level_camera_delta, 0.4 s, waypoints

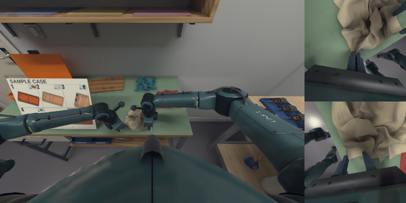R -17 547 306, 0 100 0, 5 0 100, 43. L -175 544 295, 18 96 20, 70 2 -71, 3. Base. Head 0 48. Camera 575, 0 74 67, 100 0 0

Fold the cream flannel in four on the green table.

R500508500500500500500 L500500500500500500499 B500500500 E500500
